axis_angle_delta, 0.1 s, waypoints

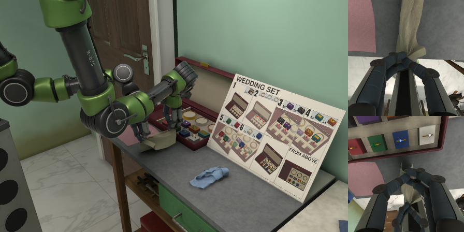R 494 -220 888, -6 3 -100, -40 -92 0, 0, tips 0 0 143, 12 10 145, -12 4 146. L 379 -169 886, 6 -3 -100, -40 -91 0, 0, tips 0 0 143, 12 -8 147, -12 -5 144. Camera -424 -798 1514, 75 46 -47, 51 -86 -4

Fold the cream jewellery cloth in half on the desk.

right position: 0.1 0.1 0.7; rotation: 0.21 0.07 0.98 0.2; thumb: 0.0 1.0 -0.5; index: 0.0 -0.5 -0.2; middle: 0.0 -1.1 -0.5
left position: 0.0 0.0 0.8; rotation: 0.21 0.28 0.94 0.2; thumb: 0.0 -1.5 -0.9; index: 0.0 1.8 -0.9; middle: 0.0 0.9 -0.4
